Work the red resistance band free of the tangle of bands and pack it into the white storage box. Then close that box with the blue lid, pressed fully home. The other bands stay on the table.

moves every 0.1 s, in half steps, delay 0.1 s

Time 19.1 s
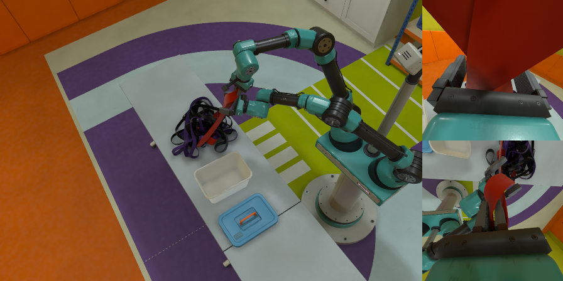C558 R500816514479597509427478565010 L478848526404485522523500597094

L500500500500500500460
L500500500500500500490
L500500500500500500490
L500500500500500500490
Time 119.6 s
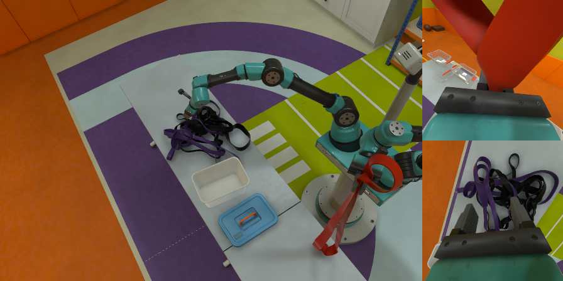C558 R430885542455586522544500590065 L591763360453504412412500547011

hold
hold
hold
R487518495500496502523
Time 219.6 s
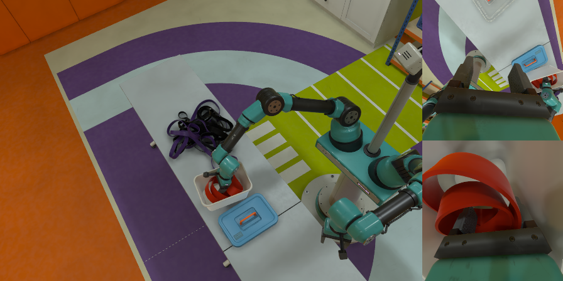C558 R467934450464593490473500596073 L583832341499598482404504527069

hold
hold
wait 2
R502496500
R509478502
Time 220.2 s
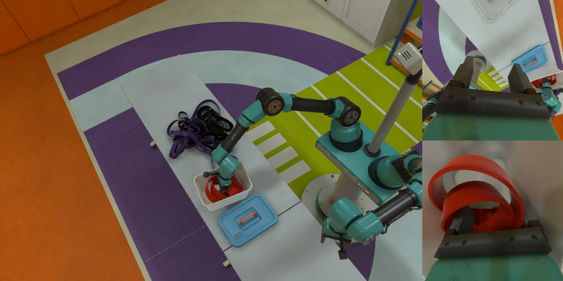C558 R467934450464593490473500596078 L583832341499598482404504527069

R517458505
R522440506
R526432507
R528428508
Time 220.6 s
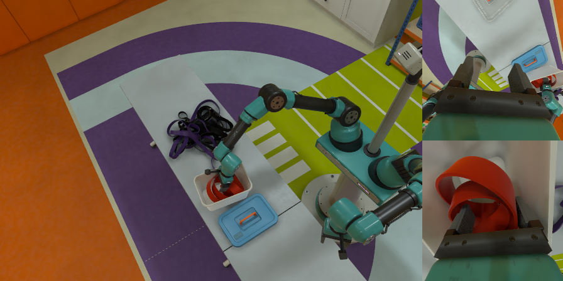C558 R470926450464593490473500596078 L583832341499598482404504527069

R528428508
R528428508
R526430507
R524440505
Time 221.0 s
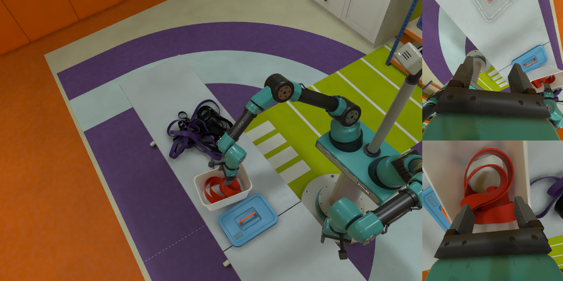C558 R477910452464593489473500596078 L583832341499598482404504527069

R519452504
R511474504
R502492502
hold
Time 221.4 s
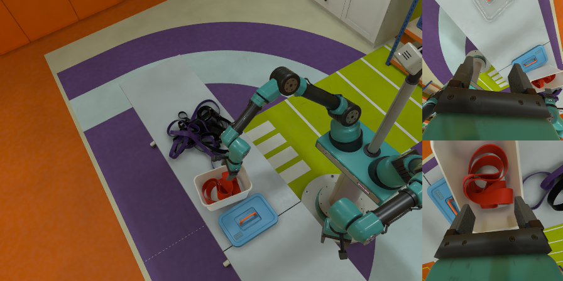C558 R481899453464593489473500596078 L583832341499598482404504527069

hold
hold
hold
R510500481498498500472
R524500458498492502500
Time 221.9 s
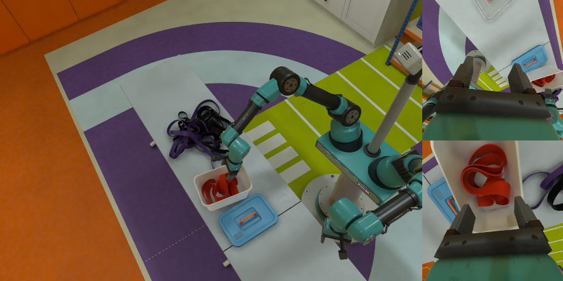C558 R481899453464593490473500596078 L583832341499598482404504527069

R538500435499488504500
R546500419499484504500
R551500412497482505500
R551500412497484507500
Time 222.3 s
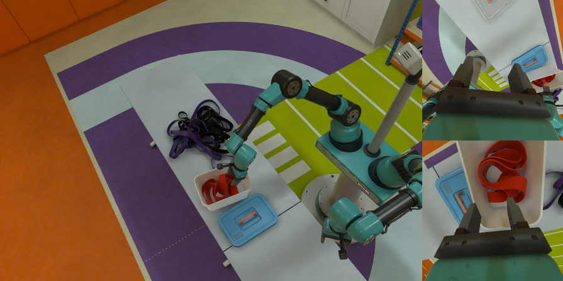C558 R488899440463592485464501593050 L583832341499598482404504527069

R551498412497484507500
R551502412497482505500
R548522415497484505500
R538542425497486507500
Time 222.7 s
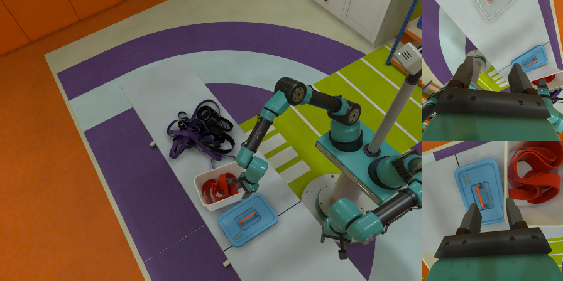C558 R499899420461590478452501588050 L583832341499598482404504527069

R522568447497492505500
R508582468496498503500
R500572482496500503500
R501552487
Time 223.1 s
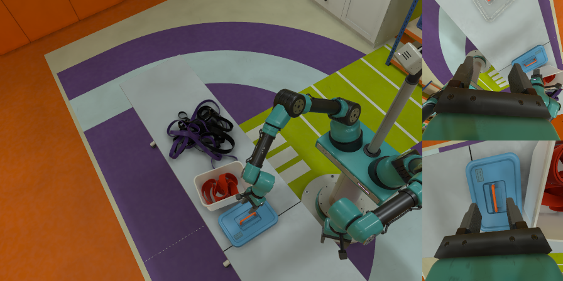C558 R504913408459588474447500585050 L583832341499598482404504527069

R501526496
R500508500
hold
hold
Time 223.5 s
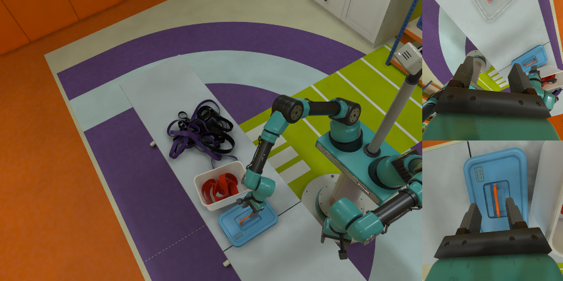C558 R505920406459587473447501585050 L583832341499598482404504527069

R496520499
R494546499500500502500
R489572498
R487584497500502500500
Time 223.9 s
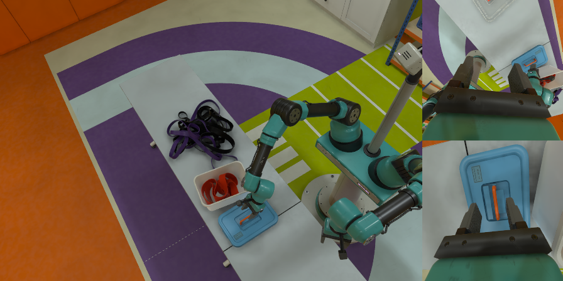C558 R504927406458587473447500585050 L583832341499598482404504527069

R489578498
R496562499
R498548498
R498538500
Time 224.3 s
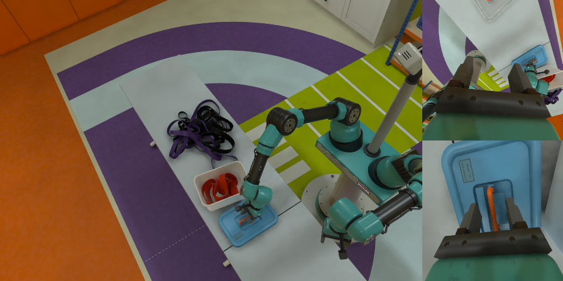C558 R502943406458587474448500585050 L583832341499598482404504527069

R500520500
R500506500
hold
R500500500500500500460
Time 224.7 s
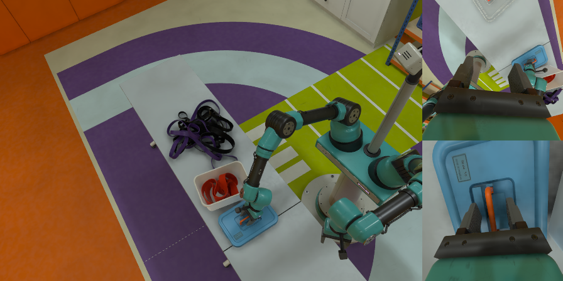C558 R501947406458587474448500585050 L583832341499598482404504527069

R500500500500500500460
R500500500500500500460
R500500500500500500462
hold
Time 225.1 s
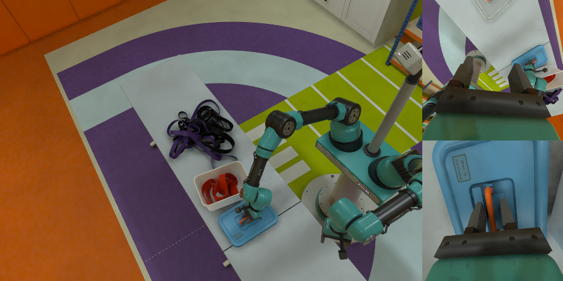C558 R501947406458587474448500585025 L583832341499598482404504527069

hold
hold
hold
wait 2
R507484484
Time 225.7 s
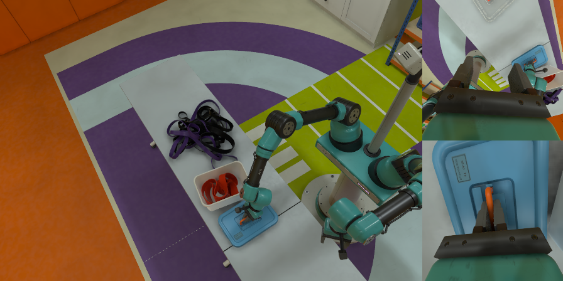C558 R501947406458587474448500585008 L583832341499598482404504527069

R515464466
R519442453
R518422451
R512402469
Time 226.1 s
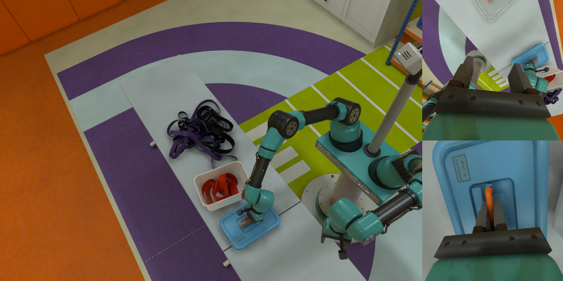C558 R504940399458587474448500585008 L583832341499598482404504527069

R504394489
R500392498
R498392502
R489398515
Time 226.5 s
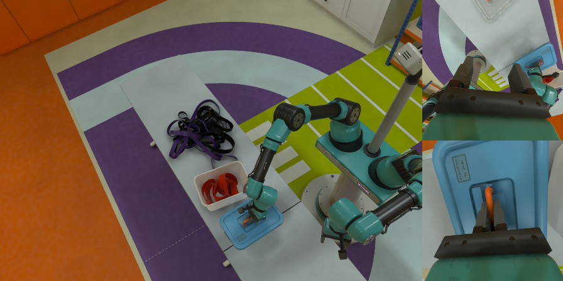C558 R506917395458587474448500585008 L583832341499598482404504527069

R477412529500504500500
R458448554500506500500
R440482576500508500500
R434500587500510500500
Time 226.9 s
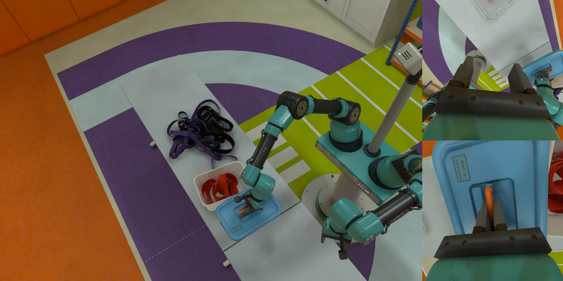C558 R501899402457587475450500586008 L583832341499598482404504527069

R435500589500510500500
R434502587500510500500
R432502588500510502500
R434502587500510502500
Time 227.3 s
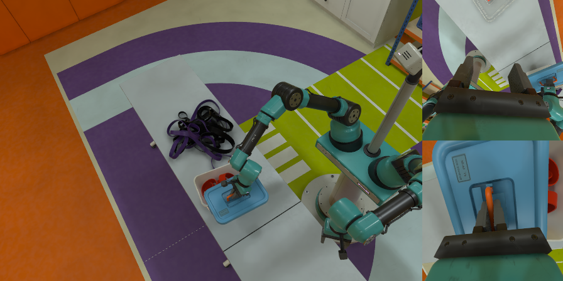C558 R486899422456587478456501590008 L583832341499598482404504527069

R438502586500510500500
R446506573500508500500
R456514556500506500500
R476524532
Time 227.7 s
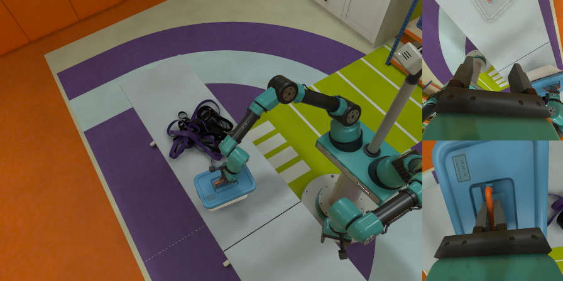C558 R473900440454587481463500593008 L583832341499598482404504527069

R492530512
R500520500
R500506500
hold
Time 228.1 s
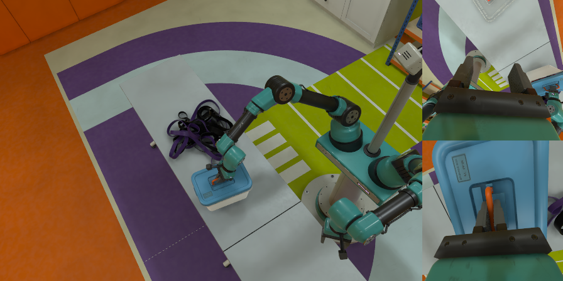C558 R470905444454587482464500593008 L583832341499598482404504527069

hold
R502502502
R505506503
R505508503
R503508504
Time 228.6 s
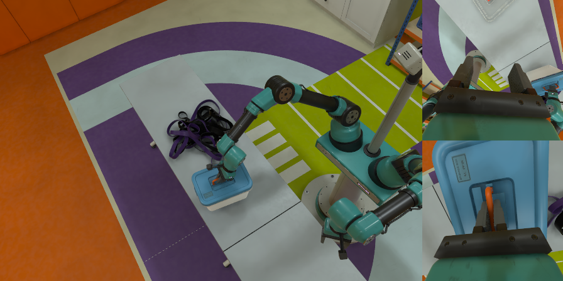C558 R470906444454587482464500593008 L583832341499598482404504527069

R502510502500502500500
R500510500
R500510498
R500510500
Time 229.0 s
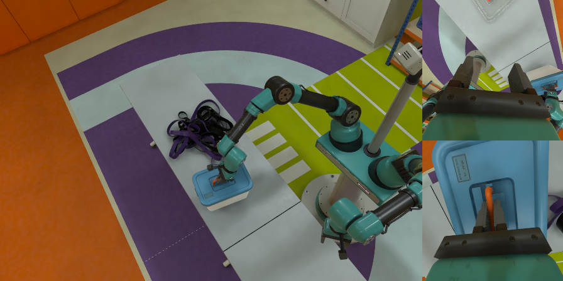C558 R470908445454587482465500594008 L583832341499598482404504527069

R500512500
R500512500
R500512500
R500510500
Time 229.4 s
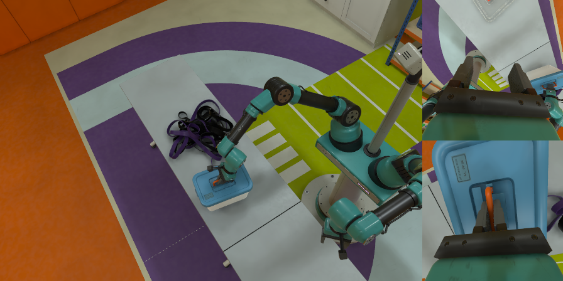C558 R470911445453587482465500594008 L583832341499598482404504527069

R500510500
R500510500
R500510500
R500510500
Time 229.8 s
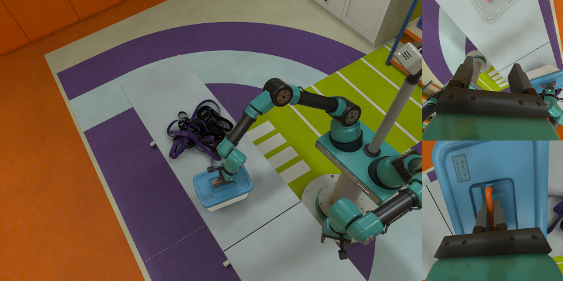C558 R470913445454587482465500594008 L583832341499598482404504527069

R500510500
R500512500
R500516500
R500522500
R500526500
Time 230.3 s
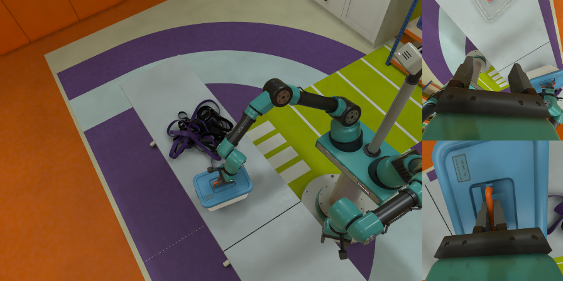C558 R470914445454587482465501594008 L583832341499598482404504527069

R500500500
hold
hold
hold
hold
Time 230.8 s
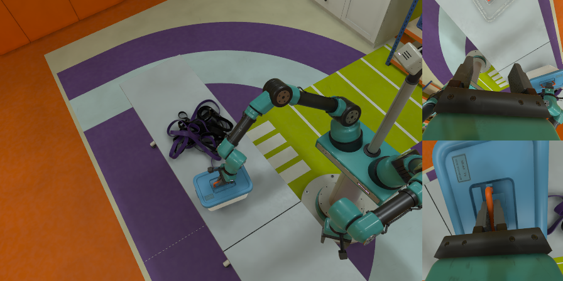C558 R471914445454587482465500594008 L583832341499598482404504527069

hold
R500496500
R500494500
R500492500
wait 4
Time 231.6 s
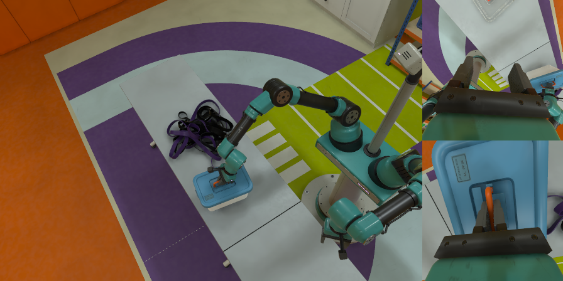C558 R471914445454587482465500594008 L583832341499598482404504527069

R504496511
R511496522
R514496526
R513498524
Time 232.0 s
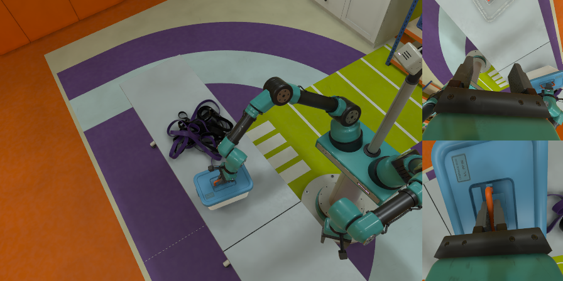C558 R472914447453587482465500594008 L583832341499598482404504527069

R510500518
R504500511
hold
hold
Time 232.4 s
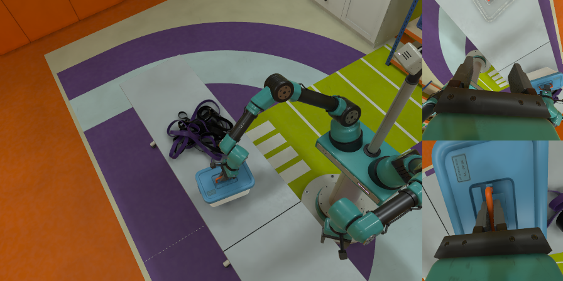C558 R474914451454587482465500594008 L583832341499598482404504527069

R502498500
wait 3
R500500500
hold
hold
R500504500500500500536
hold
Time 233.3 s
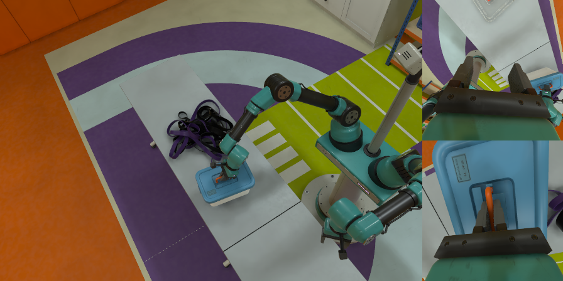C558 R474914451454587482465500594008 L583832341499598482404504527069

hold
hold
hold
hold
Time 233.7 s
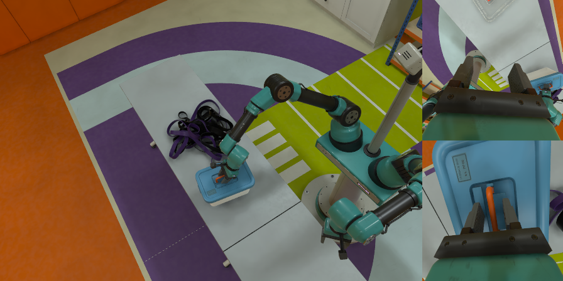C558 R474915451454587482465500594043 L583832341499598482404504527069

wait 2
R500496502
R507478503
R513454505
R525426511
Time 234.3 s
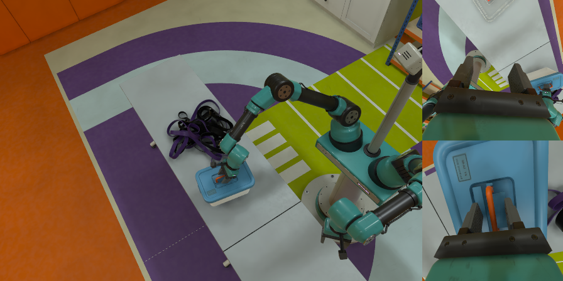C558 R474913451454587482465500594044 L583832341499598482404504527069

R536410517
R554412524498502502500
R568426531499506504500
R578440539499508506500
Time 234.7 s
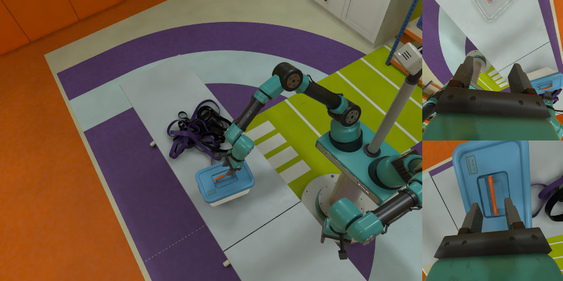C558 R483895455453586482465500594044 L583832341499598482404504527069

R584450542499510506500
R587452545497510507500
R582456542499510504500
R565466536499508504500
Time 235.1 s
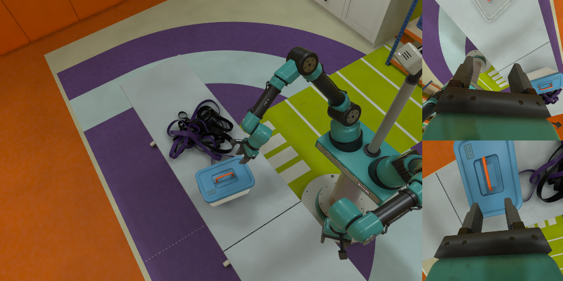C558 R501883464447583484472500596044 L583832341499598482404504527069

R548476525498506502500
R525488513
hold
R500502500502500500500
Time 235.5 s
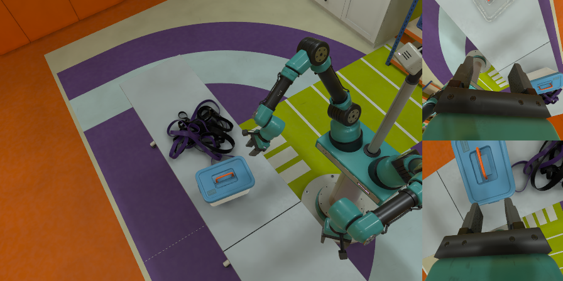C558 R511877470444582486476501597044 L583832341499598482404504527069

hold
hold
hold
hold
